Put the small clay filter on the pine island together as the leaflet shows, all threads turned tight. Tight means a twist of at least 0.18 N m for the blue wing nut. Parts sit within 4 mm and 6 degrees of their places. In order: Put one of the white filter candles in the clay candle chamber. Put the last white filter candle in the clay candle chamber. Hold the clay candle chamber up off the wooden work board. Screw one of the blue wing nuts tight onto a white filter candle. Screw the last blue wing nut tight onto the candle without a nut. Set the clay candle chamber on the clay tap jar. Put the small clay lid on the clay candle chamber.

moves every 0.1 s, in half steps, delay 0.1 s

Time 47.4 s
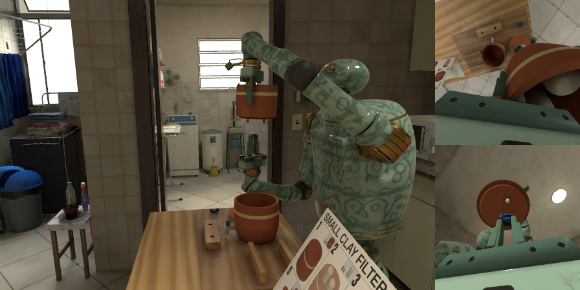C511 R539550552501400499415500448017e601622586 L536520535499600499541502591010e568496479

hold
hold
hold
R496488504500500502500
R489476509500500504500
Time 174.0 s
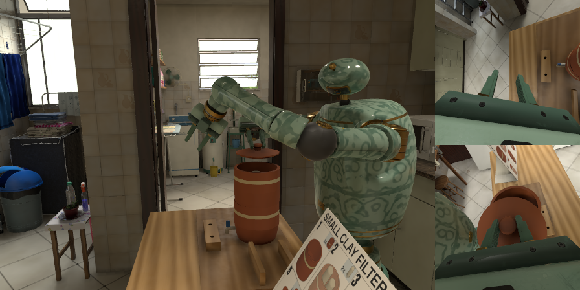C511 R541558521510571430401500485035e548556622 L484548490452575544581558489039e563536425

R492504435
R494510443
R494516455
R496520476
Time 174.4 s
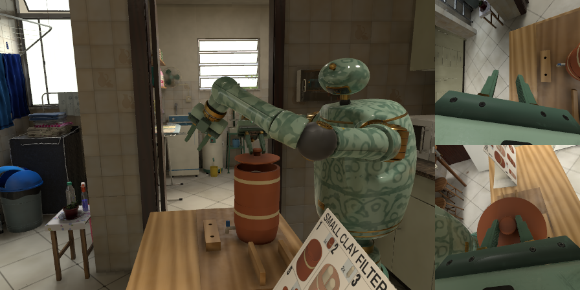C511 R539560508510571430401500485035e543556610 L484548490452575544581558489039e563536425

R501520492
R502510502
hold
hold
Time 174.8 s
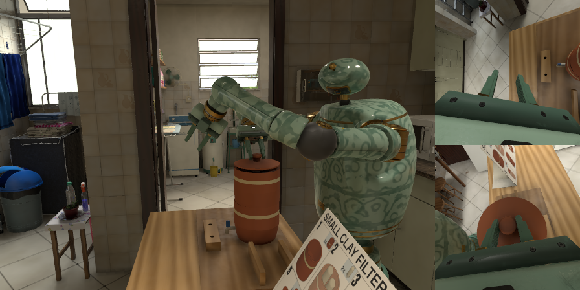C511 R539564506510571430401500486035e542558608 L484548490452575545580558489039e563536425

hold
R502500500 L502498500
R502504500
R502508502
R502508502
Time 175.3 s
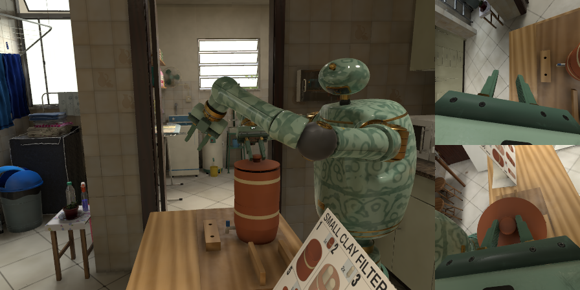C511 R539565505510571430401500486035e542559608 L484548490452575545581558489039e563536425

R504508500
R504508500
R502508502
R502496500
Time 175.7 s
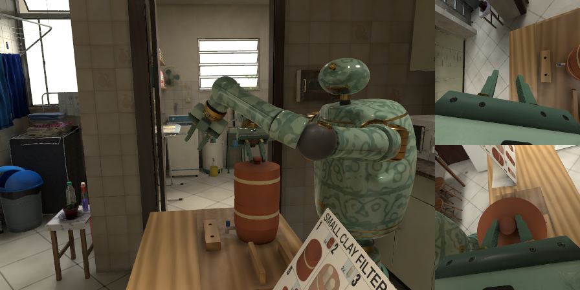C511 R539567505510571430401500486035e543560608 L484548490452575545580558489039e563536425

hold
hold
R502498502
hold
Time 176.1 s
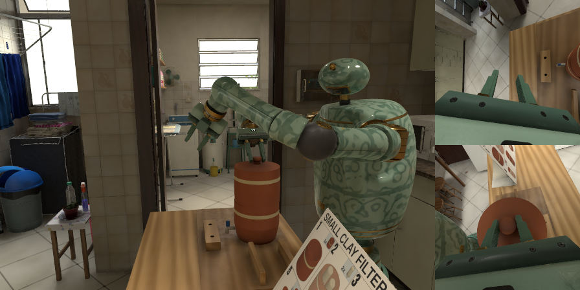C511 R539567505510571430401500486035e543560608 L484548490452575545581558489039e563536425

hold
R502498500500500500525
hold
hold
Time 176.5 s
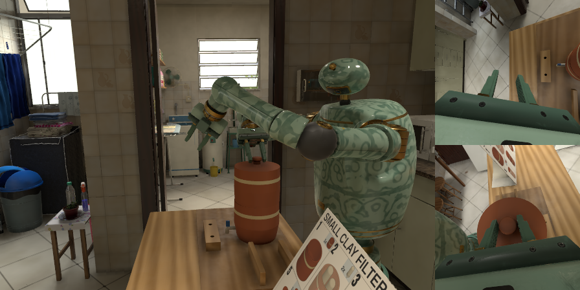C511 R539567506510571430401500486056e543560609 L484548490452575545580558489039e563536425

R500500500
R500496504
R498484516
R497472526
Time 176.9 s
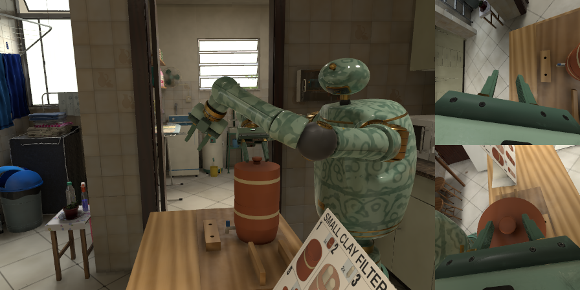C511 R539566506510571430401500486060e543560609 L484548490452575545581558489039e563536425

R497466534
R496460540500500500514
R495450546
R493446552500500500506
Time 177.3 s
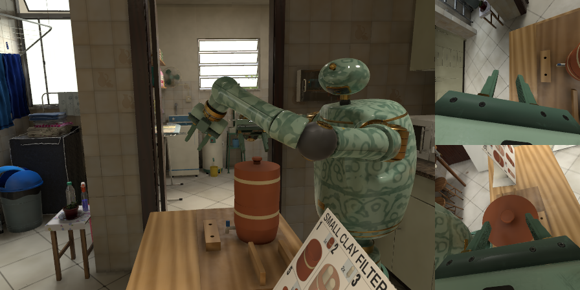C511 R538558514510571430401500486074e544556614 L484548490452575545580558489039e563536425

R492454562
R494466566
R494478556
R496488538
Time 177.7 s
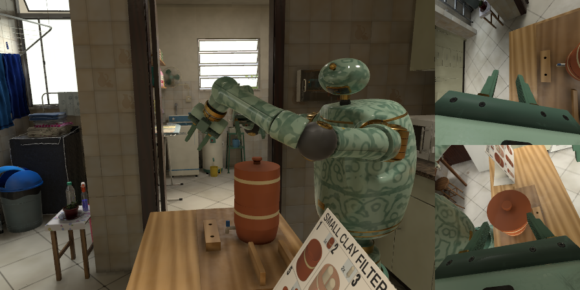C511 R536549528510571430401500486080e547550623 L484548490452575545580558489039e563536425

R498494518
hold
hold
hold
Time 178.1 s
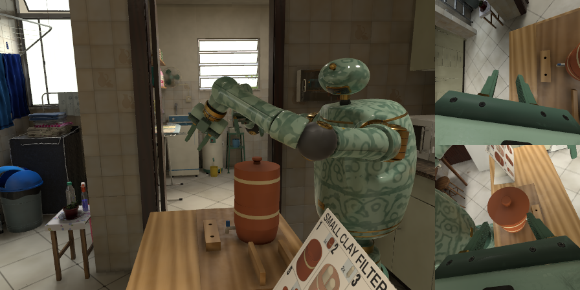C511 R536548531510571430401500486080e549550627 L484548490452575545580558489039e563536425

hold
hold
hold
hold
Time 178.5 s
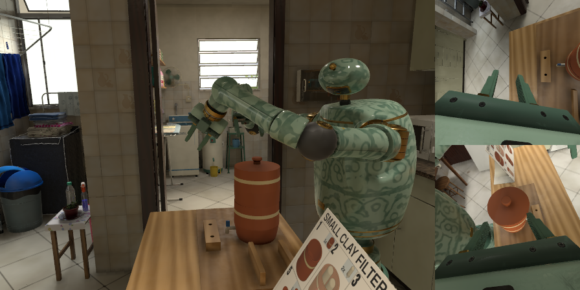C511 R536548531510571430401500486080e549550627 L484548490452575545580558489039e563536425

hold
hold
hold
hold
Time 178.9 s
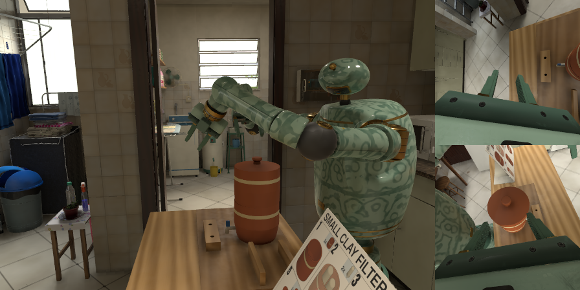C511 R536548531510571430401500486080e549550627 L484548490452575545580558489039e563536425

done
